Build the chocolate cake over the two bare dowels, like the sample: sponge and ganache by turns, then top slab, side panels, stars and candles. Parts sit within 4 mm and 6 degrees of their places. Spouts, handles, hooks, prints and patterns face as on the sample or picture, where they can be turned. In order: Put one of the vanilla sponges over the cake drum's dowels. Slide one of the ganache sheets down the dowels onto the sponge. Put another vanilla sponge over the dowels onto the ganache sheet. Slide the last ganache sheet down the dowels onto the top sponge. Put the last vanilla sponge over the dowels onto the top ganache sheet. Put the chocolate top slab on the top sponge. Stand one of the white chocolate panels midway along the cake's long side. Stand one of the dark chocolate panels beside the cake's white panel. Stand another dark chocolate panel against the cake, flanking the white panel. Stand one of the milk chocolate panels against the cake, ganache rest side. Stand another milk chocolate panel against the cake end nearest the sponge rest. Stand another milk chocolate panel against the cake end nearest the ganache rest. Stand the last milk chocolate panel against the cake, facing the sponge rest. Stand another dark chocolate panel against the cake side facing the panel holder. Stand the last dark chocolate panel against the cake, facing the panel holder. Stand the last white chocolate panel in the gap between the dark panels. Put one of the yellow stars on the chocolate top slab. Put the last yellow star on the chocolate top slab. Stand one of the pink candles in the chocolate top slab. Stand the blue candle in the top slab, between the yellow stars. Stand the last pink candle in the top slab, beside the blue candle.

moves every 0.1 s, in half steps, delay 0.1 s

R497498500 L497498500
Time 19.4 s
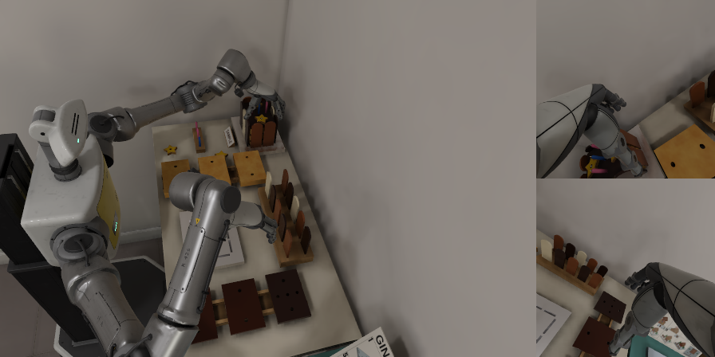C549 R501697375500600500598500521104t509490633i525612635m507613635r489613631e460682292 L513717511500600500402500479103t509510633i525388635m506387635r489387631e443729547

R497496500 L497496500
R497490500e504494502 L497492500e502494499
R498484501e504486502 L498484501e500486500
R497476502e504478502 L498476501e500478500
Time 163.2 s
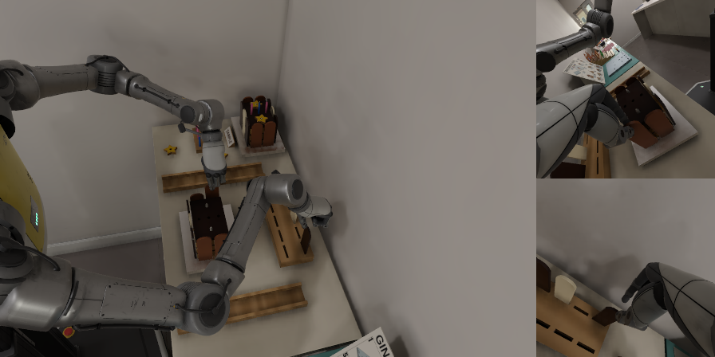C549 R550731409500600500597500525009t516533635i517568636m507547580r489544571e478696328 L474734443501600495475505597000t517458633i518442634m507451568r489453560e387675498

Lt502470485
Lt502470485
L499498496t502470485
Lt502470485
Lt502470485
Lt502470485
Lt502470485
Lt502470485
Lt502470485
Lt502470485
Lt502470485
Lt502470485
Lt502470485
Lt502470485
L499498496t502470485
L501502492500502503500t502470485
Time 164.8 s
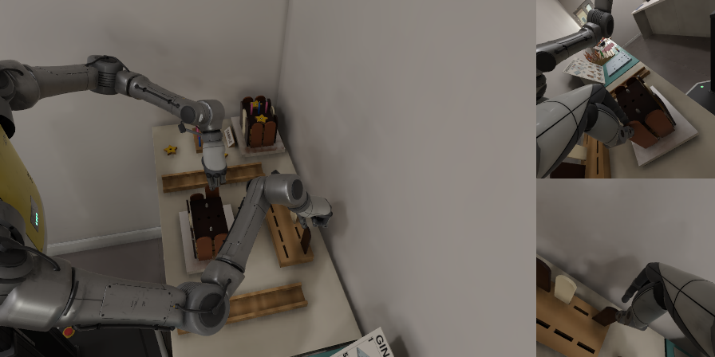C549 R550731409500600500597500525009t516533635i517568636m507547580r489544571e478696328 L474734443501600495475505597000t517458633i518442634m507451568r489453560e388675497

L503504490t502470485
L503506490t502470485
L501506492t502470485
L498508494t502470485
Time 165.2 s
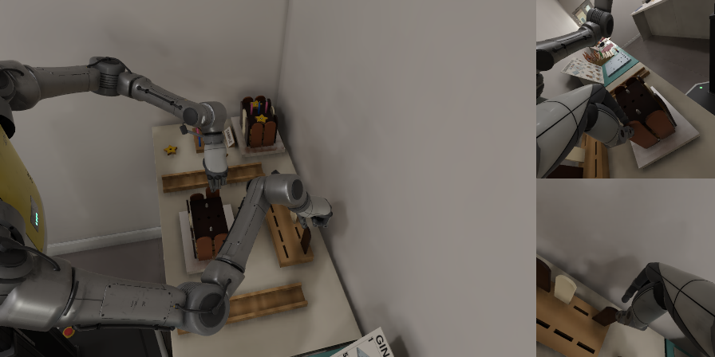C549 R550731409500600500597500525009t516533635i517568636m507547580r489544571e478696328 L475735441500600495476505597000t517458633i518442634m507451568r489453560e389676496

L498508497t502470485
L499508498t502470485
L499506498t502470485
Lt502470485
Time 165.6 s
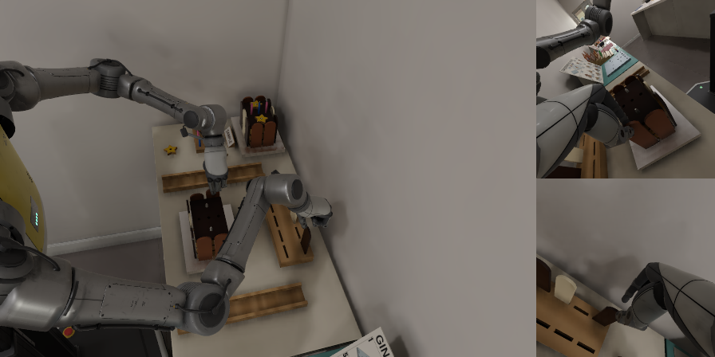C549 R549731409500600500597500525009t516533635i517568636m507547580r489544571e478696328 L475737441500600495475505597000t517458633i518442634m507451568r489453560e389677495

Lt502470485
Lt502470485
Lt502470485
R499502498 L499500498t502470485
R499512498 L499506498t502470485
R498524497 L498510497503500500500t502470485
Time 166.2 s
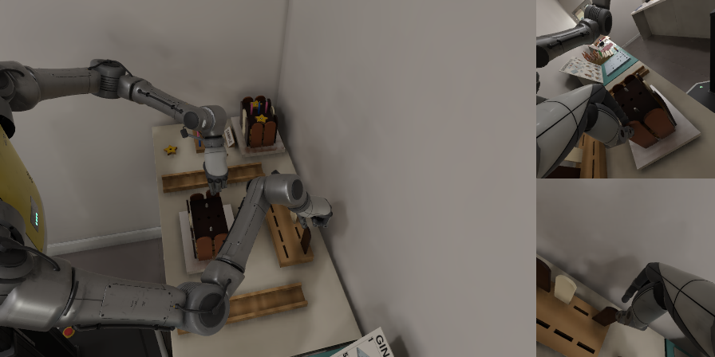C549 R550731409500600500597500525009t516533635i517568636m507547580r489544571e477696328 L475738441500600495475505597000t517458633i518442634m507451568r489453560e389677495

R498534497 L498510497t502470485
R499534498t500502500i500498500 L498506497t501484494i503515493
R499526498t501508498i501492498m500500499r500500499 Lt500499500i500501500
R498516497t500503500i500498500m499500500r501500500 Lt500501500i500499500
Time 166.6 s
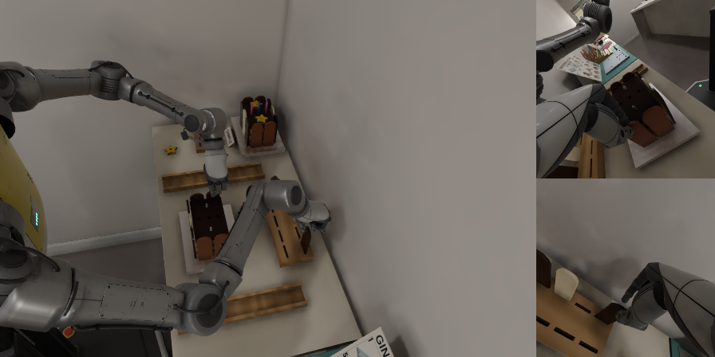C549 R550738409500600500597500525007t516533635i517567636m507547580r489544571e476698328 L475740441500600496475504597000t517458633i518442634m507451568r489453560e390678495

Rt500505499i500496499m499500500r501500500
Rt500509497i501491497m500500498r500500498 Lt500500499i500500499
Rt500499500i500501500m501500500r499500500 Lt500500499i500499499
Ri499503501 Lt499503500i499497500
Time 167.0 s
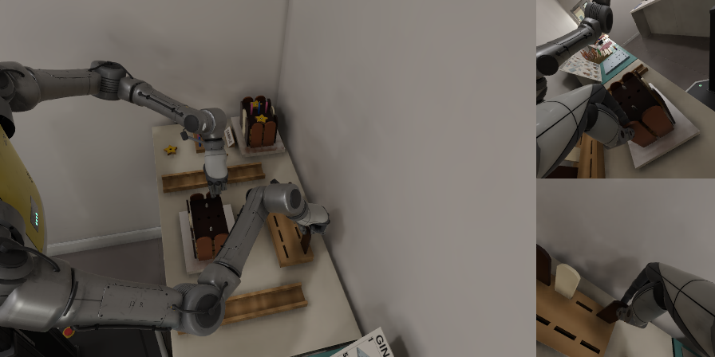C549 R550740409500600500597500525000t517541633i518560634m506547579r490544570e475698328 L475740441500600496475504597000t517460633i518440634m507451568r489453560e390678495

Rt500508498i501493498m500500501r500500501 Li499497500
Rt502523491i504478491m500500497r500500497 Lm500500501
Rt504532485i506470484 Lt500502501i500498501m500500502r500502505
R499498498t503529486m500500496r500500497 Lt500502501i500497501m500502507r500501505
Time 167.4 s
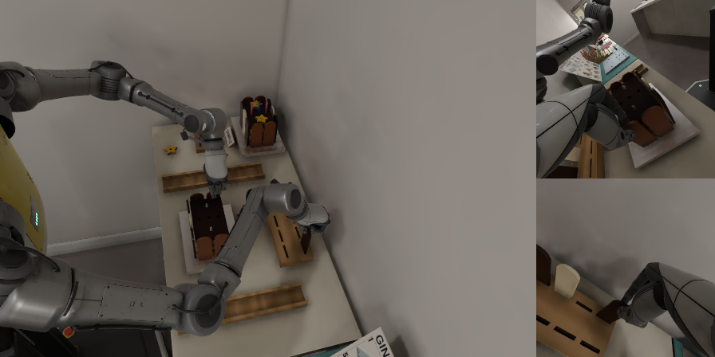C549 R550740409500600500597500525000t517542633i518559634m507547578r489544569e475698328 L475740441500600496475504597003t516463633i517437634m507451568r489453560e390678495

Rt503529486m500500497r500500497 L499498498m500501505r500501506
Rt503528486m500500497r500500497 Lt500501500m500501507r501501506
Rt503528486m500500497r500501497 Li499499500m500500506
Rt503528486m500500497r500501497 Lm500500506r500502504
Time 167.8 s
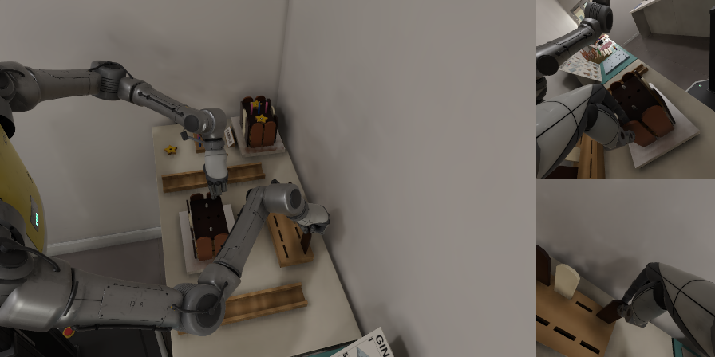C549 R550740409500600500597500525000t517543632i518558634m507547574r489544565e475698328 L475740441500600496475504597005t516465634i517434635m507453576r489455569e390678495

Rt503528486m500500497r500501497 Lm500500502r500501502
Rt503528486m500500497r500501497 Lm500500501
Rt503528486m500500497
Rt503528486m500501497r500501498
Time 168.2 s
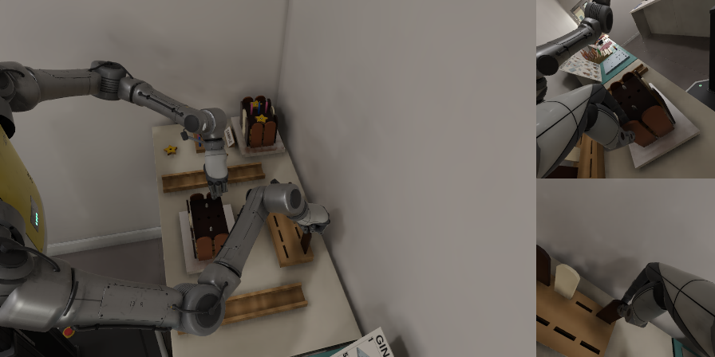C549 R550740409500600500597500525000t517543632i518558634m507548570r489545561e475698328 L475740441500600496475504597005t516465634i517433635m507453579r489457571e390678495

R499496496t503528486r500501499
Rt503528486
Rt503528486r500501500
Rt503528486
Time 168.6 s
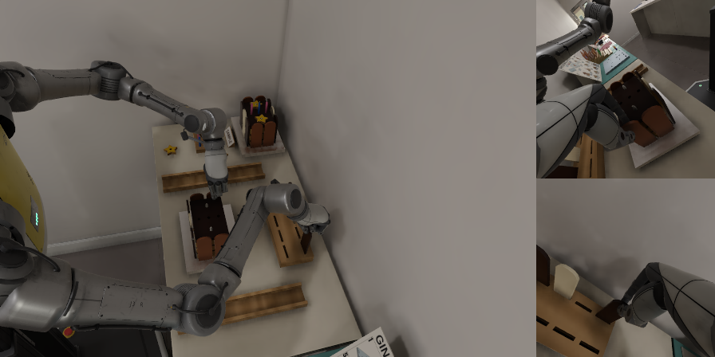C549 R550740408500600500597500525000t517543632i518558634m507549568r489546560e475698328 L475740441500600496475504597005t516465634i517433635m507453580r489457571e390678495

Rt503528486
R496496498t503528486
R496486498t503528486 L498496494
R498474497t503528486 L499494491
R498454497t503528486 L500484493
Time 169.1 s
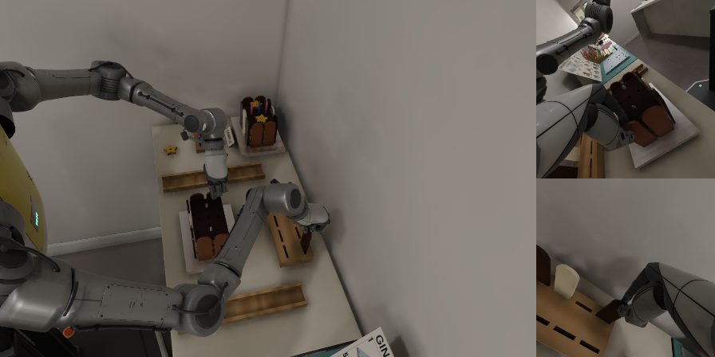C549 R550738408500600500597500525000t517543632i518558634m507549568r489547560e476698328 L475740440500600496475504597005t516465634i517433635m507453580r489457571e390678495

R493438497t503528486e518480502 L500470497
R476438500t503528486e513486498 L504456499501498502500
R453448503499500498500t503528487e500500497 L510450500501494502500t500502500i500498500
R427466505500500497500t503528487e485518496 L521458502500484500500
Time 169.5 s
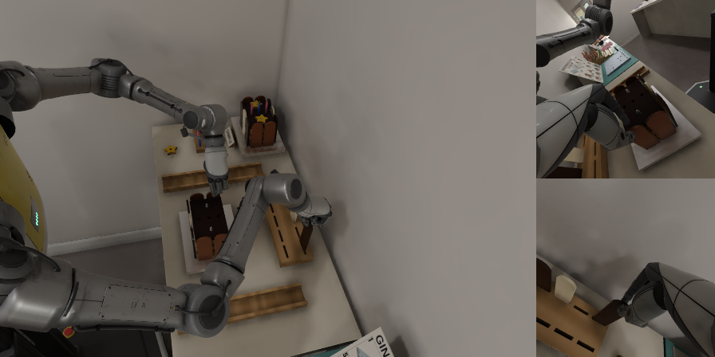C549 R547727409500600500597500525000t517543632i518558634m507549568r489547560e477697326 L476733440499600497474503597005t516465634i517433635m507453580r489457571e391674496

R406482505t503528486e472532495 L533472506500472500500t500502500
R396494505499500498500t503528486e466536497 L542482507500464500500
R394500506499500498500t503528486e462536502 L547488508502462499500
R394504509502500499500t503528486e459534504 L549494507503462500500
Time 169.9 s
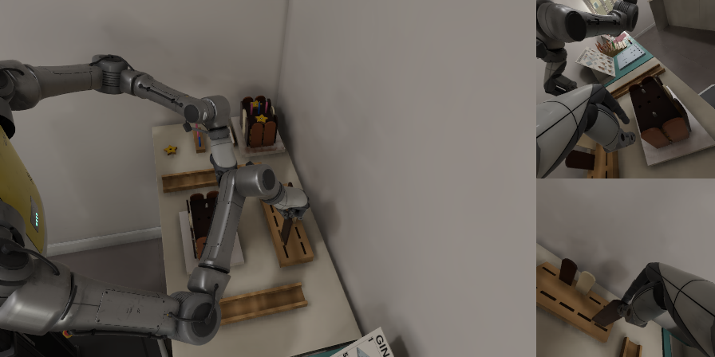C549 R527723410503600501597497525000t517543633i518558634m507549568r489547560e470704325 L483728442499600497455503589008t516467634i517432635m507453580r489457571e393673496

R396506509t503528486e460534506 L549496507503462500500
R403510508499500498500t503528487e461530508 L552498508502462499500
R415512504t503528487e466526507 L552498508502460499500
R438508502500500500500t503528487 L551498506502460499500
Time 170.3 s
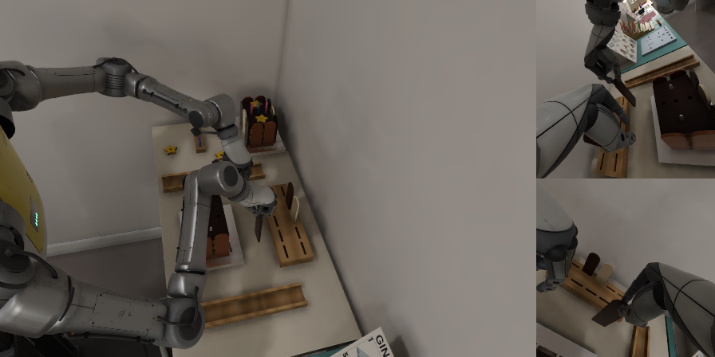C549 R507725412505600501597495525000t517543633i518558634m507549568r489547560e462711325 L494727444499600497432501573009t516467634i517432635m507453580r489457571e397675493

R461506500t503528486 L549500507502462499500
Rt503528486 L552500508502462499500
R494500499t503528486 L552500508503462498500
Rt503528486 L551502506503460498500
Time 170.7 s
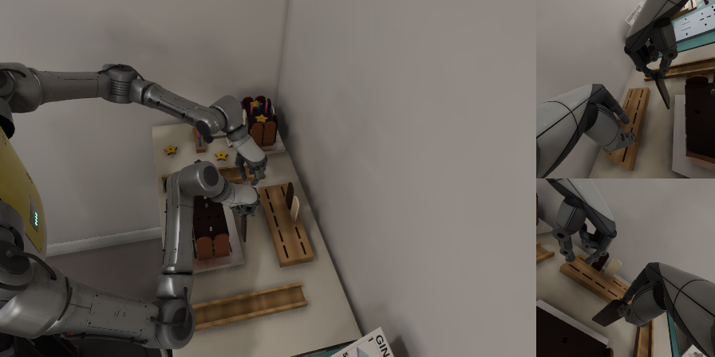C549 R500726412505600501597495525000t517543633i518558634m507549568r489547560e459713325 L506727446499600497414501551009t516467634i517432635m507453580r489457571e402678488

Rt503528486 L549502507502460499500
Rt503528486 L549502507502462499500
Rt503528487 L549502507503462500500
Rt503528487 L549504507504460499500
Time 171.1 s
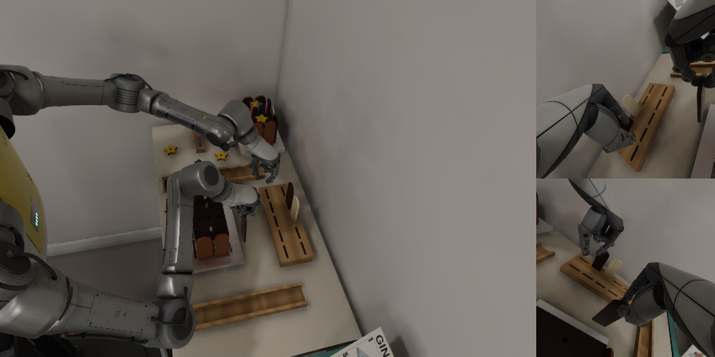C549 R500726412505600501597495525000t517543633i518558634m507549568r489547560e459713325 L516728448500600498403500525009t516467634i517432635m507453580r489457571e409681481

Rt503528486 L552504508503460498500
Rt503528486 L551506506502462499500
Rt503528486 L551506506503462500500
Rt503528486 L548506505503462500500
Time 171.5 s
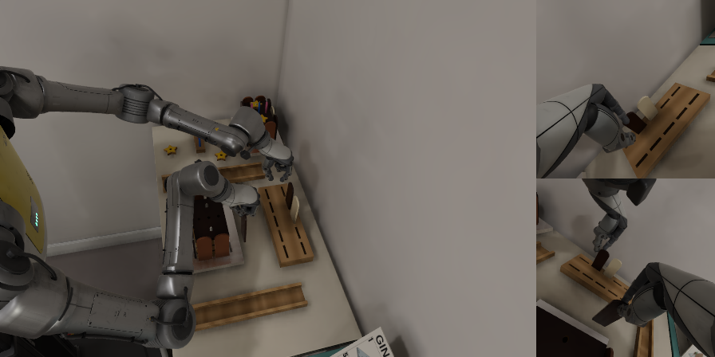C549 R500726412505600501597495525000t517543633i518558634m507549568r489547560e459713325 L528730451499600498400499496009t516467634i517432635m507453580r489457571e418682471

Rt503528486 L545504505503466498500
Rt503528486 L537504503503476498500
Rt503528487 L528502505
Rt503528487 L514500502
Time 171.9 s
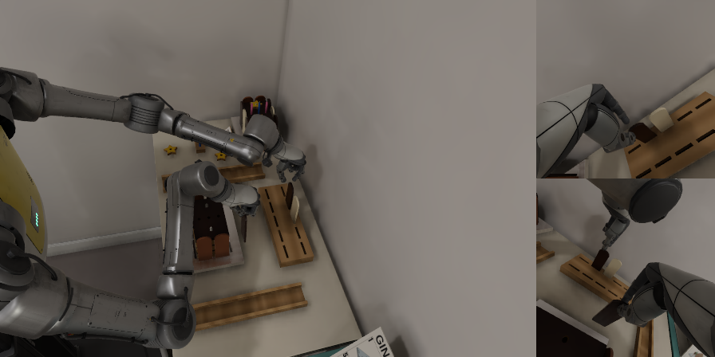C549 R500726412505600501597495525000t517543633i518559634m507549568r489547560e459713325 L537731452500600499403499476009t516467634i517432635m507453580r489457571e425681462

Rt503528486
Rt503528486
Rt503528486
Rt503528486
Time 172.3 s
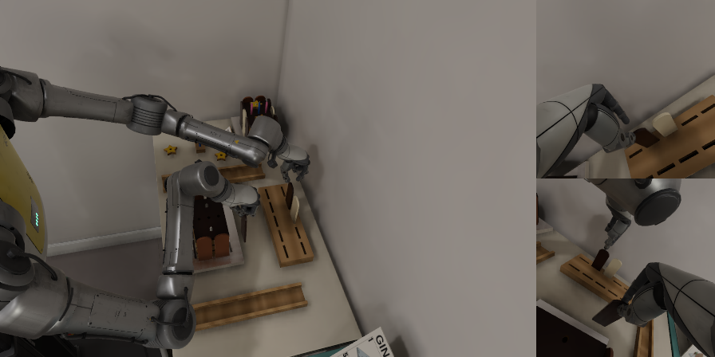C549 R500726412505600501597495525000t517543633i518558634m507549568r489547560e459713325 L539731452500600500403500476009t516467634i517432635m507453580r489457571e426681461

Rt503528486
R493502497t503528486
R482510495500502500500t503528487
R467520491t503528487
R452530487500502500500t503528486
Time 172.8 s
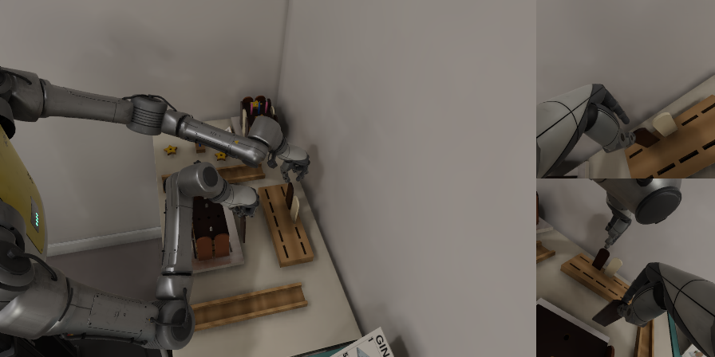C549 R498728412505600501597495524000t517543633i518559634m507549568r489547560e457715324 L539731452500600500403500476009t516467634i517432635m507453580r489457571e426681461

R452532487t503528486
R465528493500502503500t503528486
R484522494t503528486
R493516497t503528486
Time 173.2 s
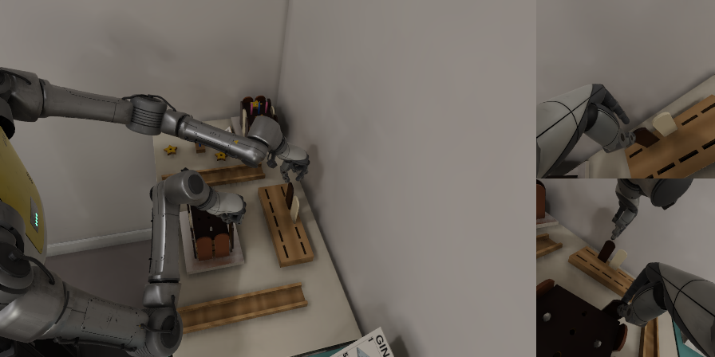C549 R490734410504600501597496523000t517543633i518559634m507549568r489547560e451719322 L538731452500600500403500476009t516467634i517432635m507453580r489457571e426681461

R499510498t503528486e504498495
R499508498t503528487e505496497
R499506498t503528487e503498498
Rt503528487
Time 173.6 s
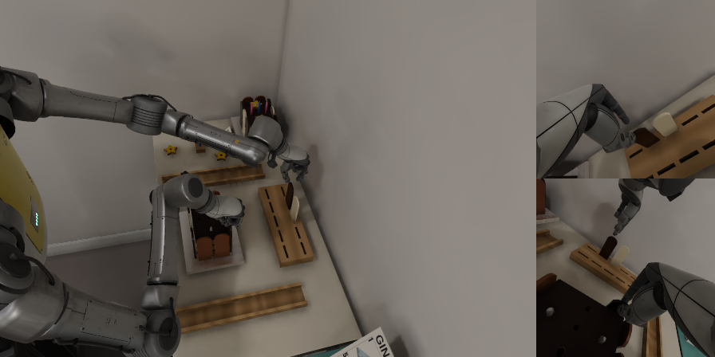C549 R490737410503600501597496523000t517543633i518559634m507549568r489547560e451718321 L539731452500600500403500476009t516467634i517432635m507453580r489457571e426681461

Rt503527487
Rt503528486
Rt503528486
R497500500t503527487
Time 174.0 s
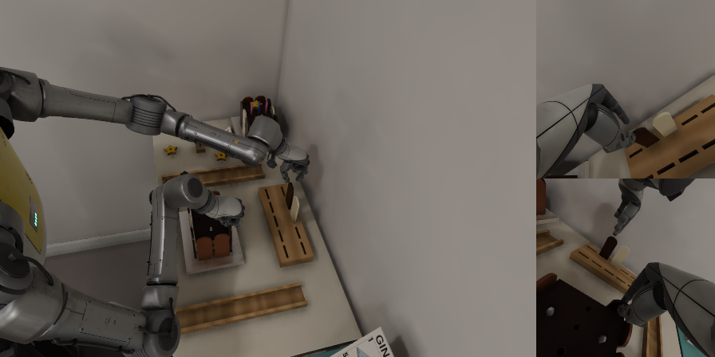C549 R490737410503600501597496523000t517543633i518559634m507549568r489547560e451718321 L538731452500600500403500476009t516467634i517432635m507453580r489457571e426681461

R497494500t503527487i506472485
R497492500t503527487
R496492498t503528486
R496496498t503528487i506472485
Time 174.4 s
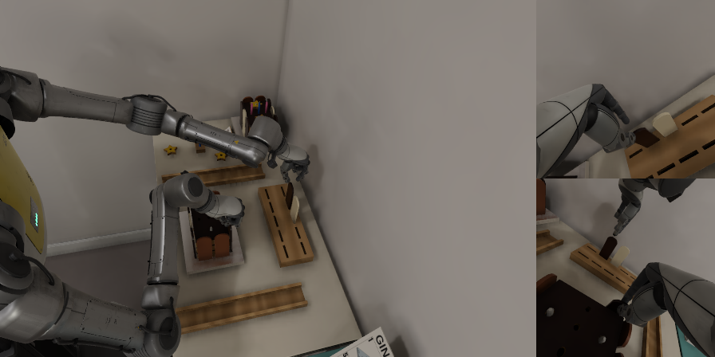C549 R490736410503600501597497523000t517543633i518559634m507549568r489547560e451718321 L539731452500600500403500476009t516467634i517432635m507453580r489457571e426681461

R496500498t503527487
R499504498t503527487
R499508498t503528487
R499506498t503528487
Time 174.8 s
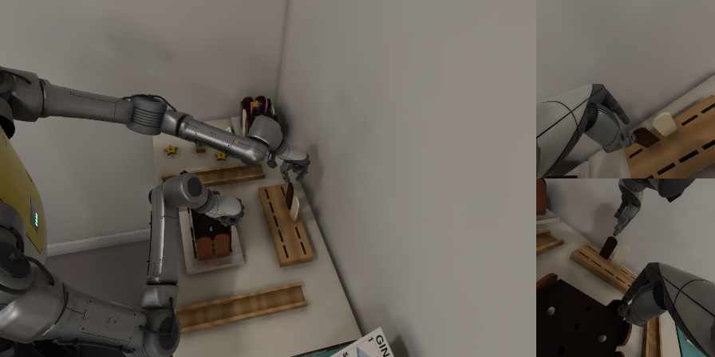C549 R489737409503600501597497523000t517543633i518559634m507549568r489547560e451719321 L538731452500600500403500476009t516467634i517432635m507453580r489457571e426681461

Rt503527487
Rt503527487
Rt503527487
Rt503527487
R497500500t503527487
R497494500t503527487
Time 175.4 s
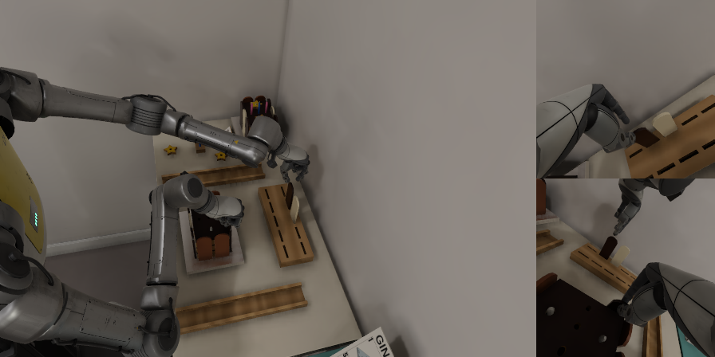C549 R489737409503600501597496523000t517543633i518559634m507549568r489547560e451719321 L538731452500600500403500476009t516467634i517432635m507453580r489457571e426681461

R499492498t503527487
R502492499t503527487
R502496499t503527487
R500500500t503527487
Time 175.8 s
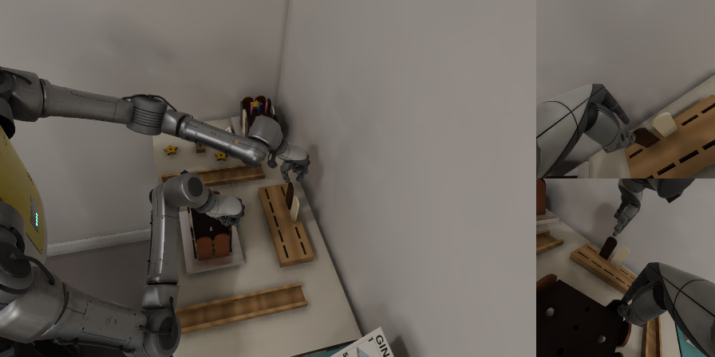C549 R490736410503600501597497523000t517543633i518559634m507549568r489547560e451718321 L539731452500600500403500476009t516467634i517432635m507453580r489457571e426681461

R497504500t503527487
R497508500t503527487
R499508498t503527487
Rt503527487
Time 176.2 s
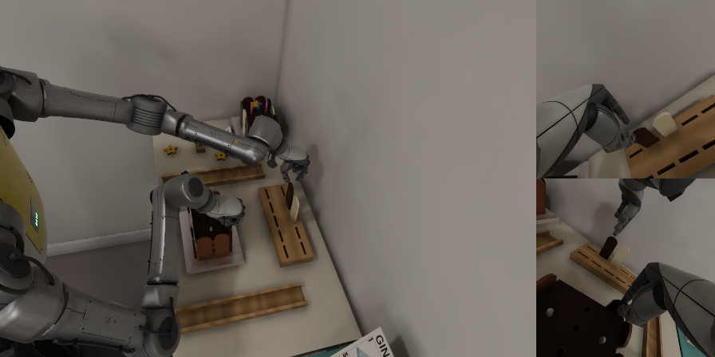C549 R490737410503600501597496523000t517543633i518559634m507549568r489547560e451719321 L538731452500600500403500476009t516467634i517432635m507453580r489457571e426681461

Rt503527487
Rt502527487
Rt502527487
R496500498t502527487
R496494498t502527487
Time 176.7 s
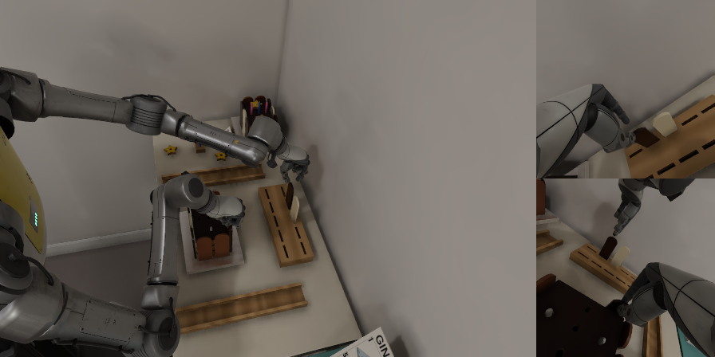C549 R490737410503600501597496523000t517543633i518559634m507549568r489547560e451719321 L539731452500600500403500476009t516467634i517432635m507453580r489457571e426681461

R496492498t502527487
R494492499t502527486
R493496497t502527486
R493500497t502527487
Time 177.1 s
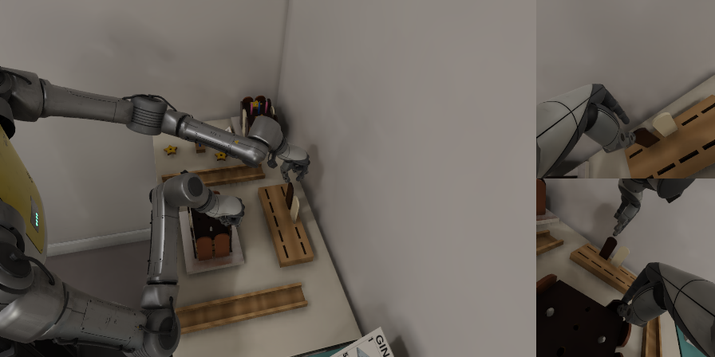C549 R489736409503600501597497523000t517543633i518559634m507549568r489547560e451719321 L539731452500600500403500476009t516467634i517432635m507453580r489457571e426681461

R496504498t502527487
R499508498t502527487
R499508498t502527487
Rt502527487
